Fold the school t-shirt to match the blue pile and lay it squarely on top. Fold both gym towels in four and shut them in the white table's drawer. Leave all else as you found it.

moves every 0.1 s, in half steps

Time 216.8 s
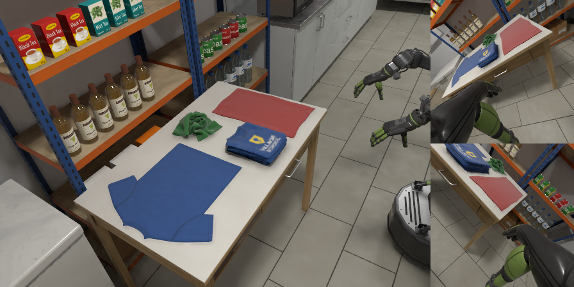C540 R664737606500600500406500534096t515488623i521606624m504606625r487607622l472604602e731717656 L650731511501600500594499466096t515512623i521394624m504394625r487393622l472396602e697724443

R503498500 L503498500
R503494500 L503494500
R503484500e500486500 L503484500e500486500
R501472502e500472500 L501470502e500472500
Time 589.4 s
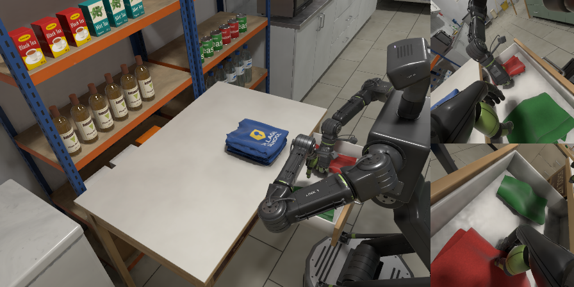C540 R598784531517595525446531422004t514531625i522550625m504549627r487548622l473549609e658714585 L571745493496600493450492414049t515485624i521421625m504421625r487421622l473419609e522708412

hold
hold
hold
hold
R502500499497500500500t505538483m501488493l499501500
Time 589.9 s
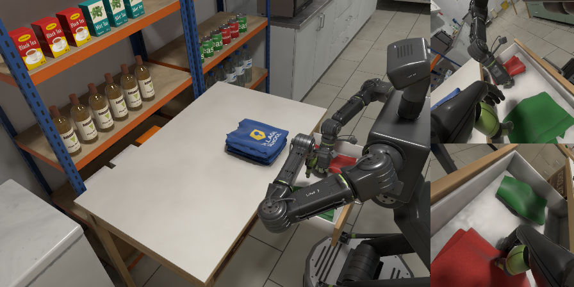C540 R598784531517595525446531422004t514531625i522550625m504549627r487548622l473549609e658715585 L570745493496600492451491414049t515485624i521421625m504421625r487421622l473419609e522707412

R502500499496500501500t504527490i498491496m500498496r499507501l498507501
R500498500497500502500t502503498i499512501m499514500r499521502l497521502
R500498497497500502500t501485500i500524501m499528501r500529501l499528501
R500498497495500504500t501479500i499525499m500522499r500521500
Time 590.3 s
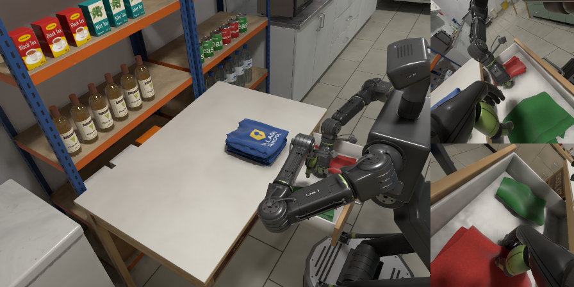C540 R598784531517596523446528421016t514531624i522561627m503563627r486566624l470567611e659714585 L570745493496600492451491414049t515485624i521421625m504421625r487421622l473419609e522707412

R500498497495500504500t501478500i499520498m501514498r501509498
R500498497497500502500t501485499m500507498r501506498l502507498
R500498497497500502500t500495499i500503499m500504499
R500498500497500502500t500502500
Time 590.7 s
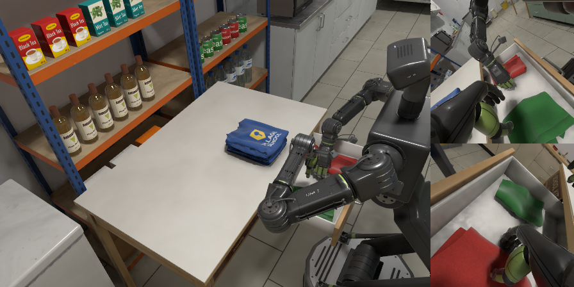C540 R598784530515597520445525420056t515509624i521580625m504579625r488578621l472581609e660714586 L570745493496600492451491414049t515485624i521421625m504421625r487421622l473419609e522707412

R500496500497500502500t500505501i500499501
R500496497495500504500
Rt500503500
R500498497497500502500
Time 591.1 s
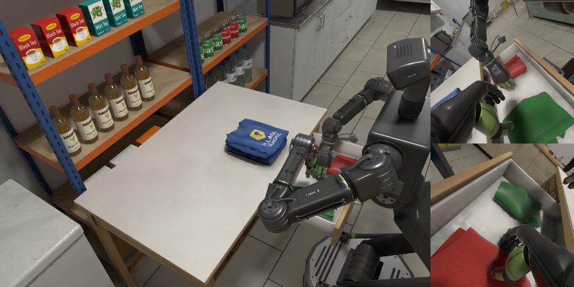C540 R598783530513598517445522419051t515513625i521579626m504580625r488580621l473582609e662714586 L570745493496600492451491414049t515485624i521421625m504421625r487421622l473419609e522707412

R499498496495500504500
hold
R500496497497500502500
R499484496
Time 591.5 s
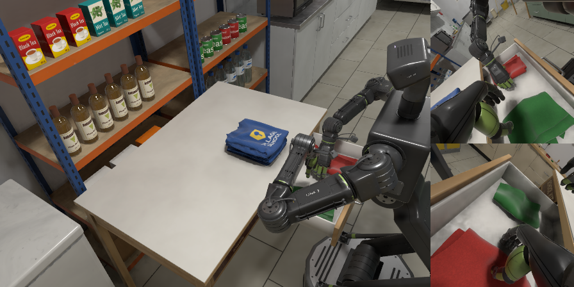C540 R597783529511598515445518419050t515514624i521579626m504580625r488580621l473582609e663713586 L570745493496600492451491414049t515485624i521421625m504421625r487421622l473419609e522707412

R498470494
R499458496500502503500
R500448497500504503500
R502440499497508502500
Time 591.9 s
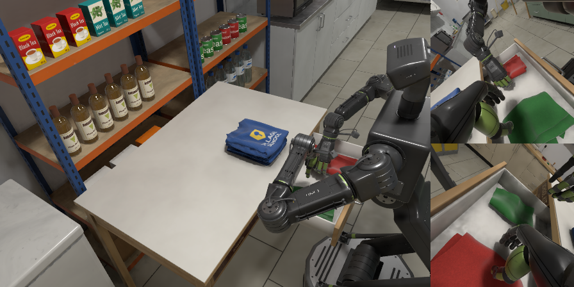C540 R597775529510599514443517420050t515514624i521579626m504580625r488580621l473582609e664710587 L570745493496600492451491414049t515485624i521421625m504421625r487421622l473419609e522707412

R501434502494512505500
R502432506492516506500
R504430509492516506500
R507432512493516508500
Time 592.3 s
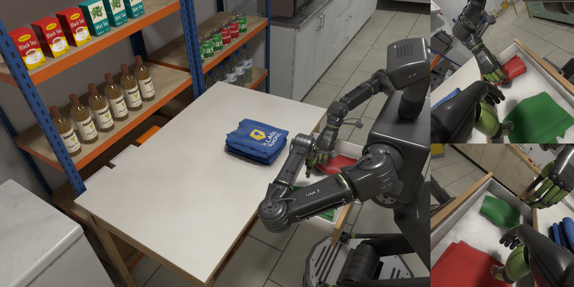C540 R597761530507600508434510425050t515514624i521579626m504580625r488580621l473582609e670704589 L570745493496600492451491414049t515485624i521421625m504421625r487421622l473419609e522707412

R508434514493516508500
R509440516492514506500
R509446516494512505500
R508456514495510504500
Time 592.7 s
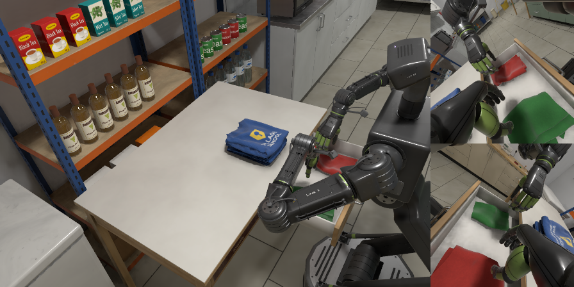C540 R599748533502600502427503432050t515514624i521579626m504580625r488580621l473582609e679696589 L570745493496600492451491414049t515485624i521421625m504421625r487421622l473419609e522707412

R507464512495508504500
R505480506
hold
hold
hold
